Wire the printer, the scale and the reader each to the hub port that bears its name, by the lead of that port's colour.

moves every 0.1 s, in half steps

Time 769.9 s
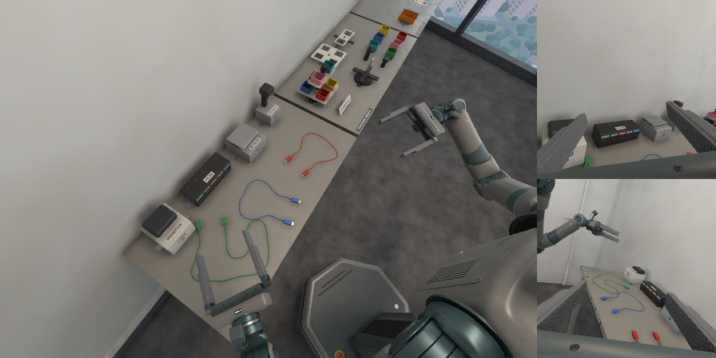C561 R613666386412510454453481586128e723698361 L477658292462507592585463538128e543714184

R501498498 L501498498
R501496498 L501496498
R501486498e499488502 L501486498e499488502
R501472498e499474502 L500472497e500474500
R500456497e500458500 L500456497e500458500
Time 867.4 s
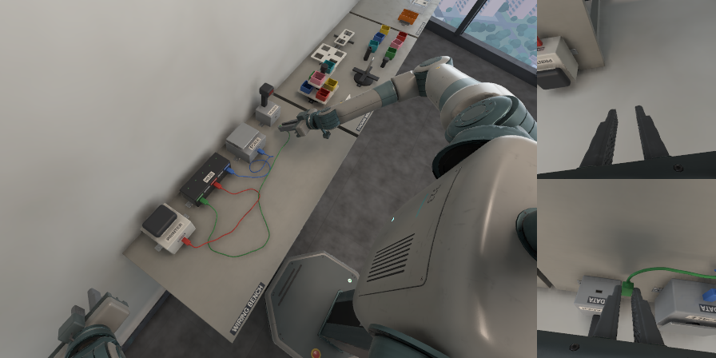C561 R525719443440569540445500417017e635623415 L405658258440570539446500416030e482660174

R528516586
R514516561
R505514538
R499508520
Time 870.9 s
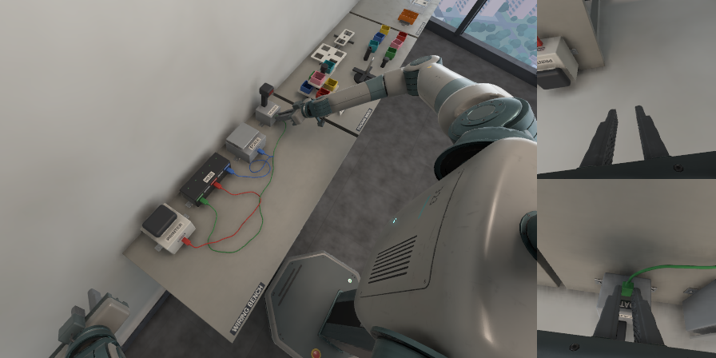C561 R520723459439569539446500416017e627625417 L405658258440570539446500416030e482660174

R489498507502500504500
R495496503502500501500
R498496499500500500500
R503496497
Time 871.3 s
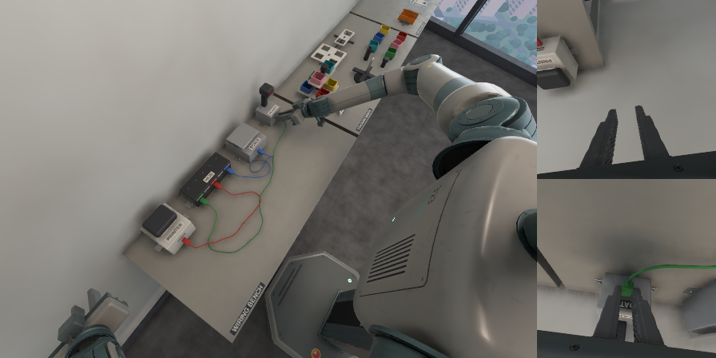C561 R520723459439569539446500416017e627625417 L405658258440570539446500416030e482660174

R503496497500500500500
hold
R501496496
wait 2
R503496497500498500513
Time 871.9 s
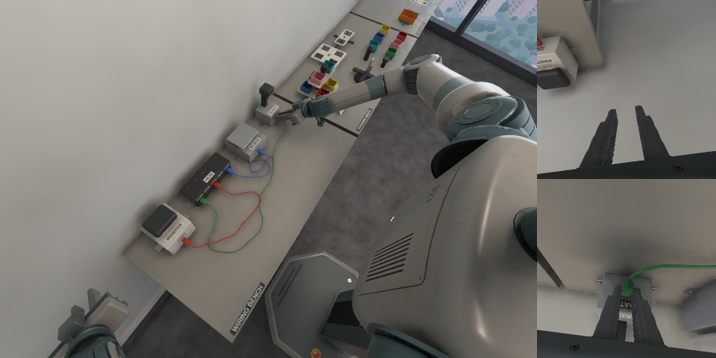C561 R520723459439569539446500416017e627624417 L405658258440570539446500416030e482660174

hold
hold
R503498497500500500500
hold
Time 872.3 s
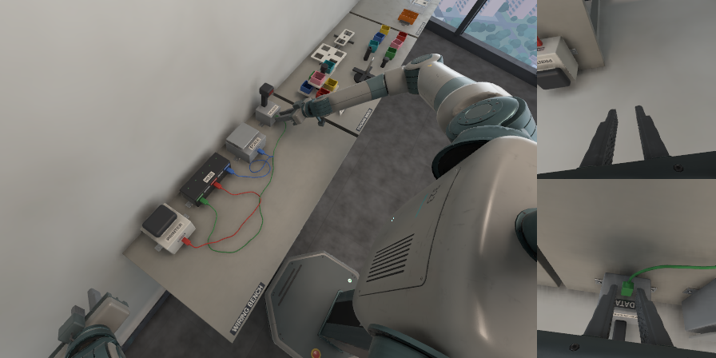C561 R521723459439569539446500416030e628624417 L405658258440570539446500416030e482660174

hold
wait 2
R508484494
R515470489
R524456484
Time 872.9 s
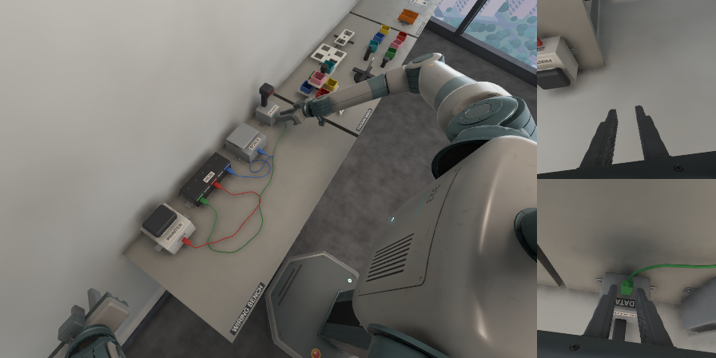C561 R522722458439569539446500416030e629623417 L405658258440570539446500416030e482660174

R534446479
R544432472
R554420464498500499500
R561416458
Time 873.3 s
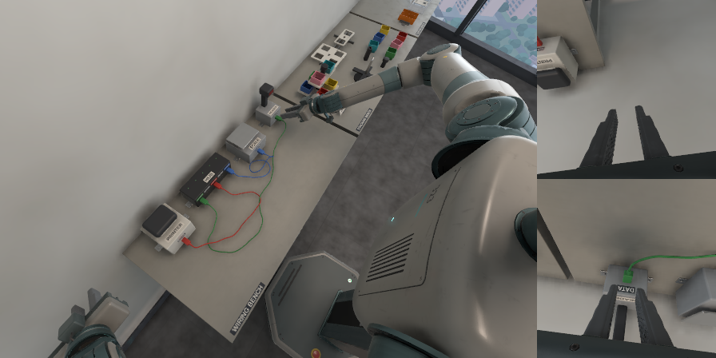C561 R528712455440569539446500416030e637614418 L405658258440570539446500416030e482660174

R563420456
R560434459498500499500
R552448465
R541468472
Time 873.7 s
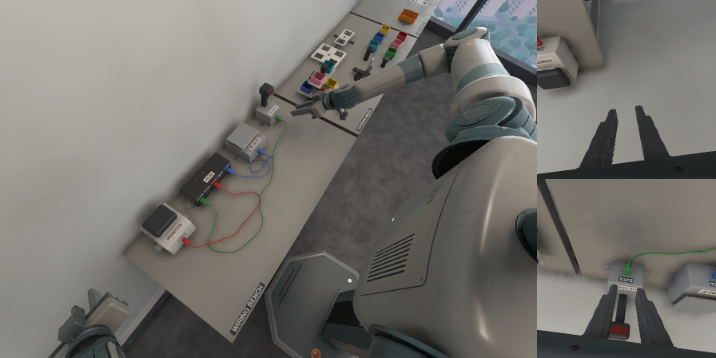C561 R538700448440570539446500416030e647603417 L405658258440570539446500416030e482660174

R528480479
R516490487
hold
hold
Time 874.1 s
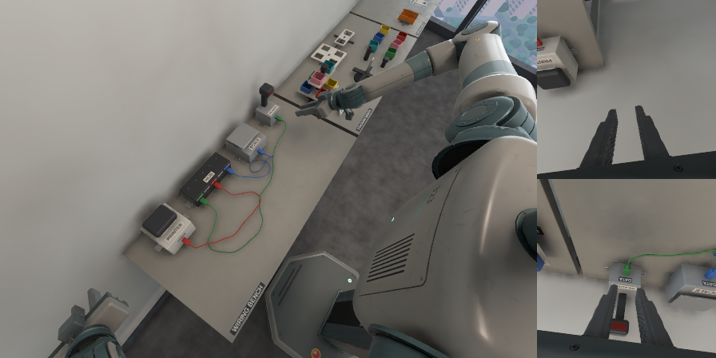C561 R541698446440570538446500416030e650599417 L405658258440570539446500416030e482660174

hold
hold
hold
hold
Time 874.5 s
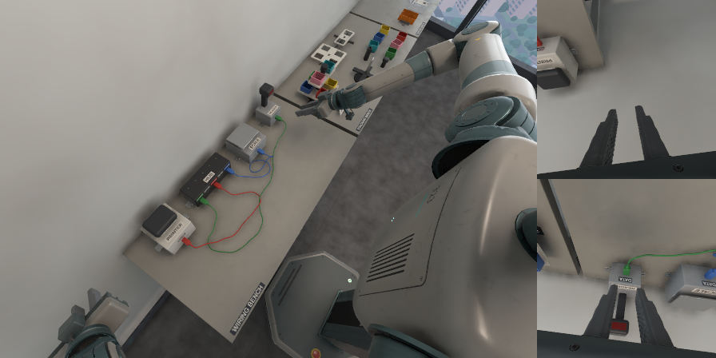C561 R541698446440570538446500416030e650599417 L405658258440570539446500416030e482660174

hold
hold
hold
hold
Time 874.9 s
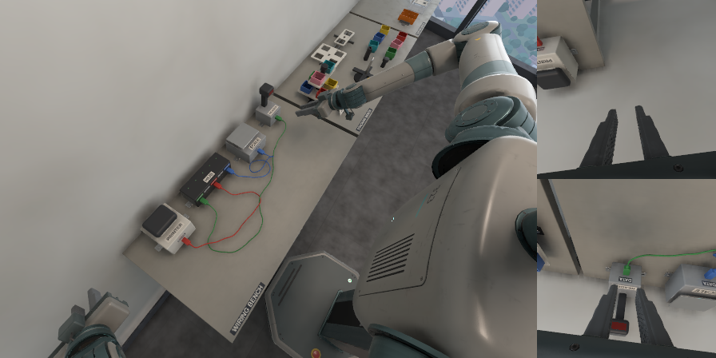C561 R541698446440570538446500416030e650599417 L405658258440570539446500416030e482660174

done
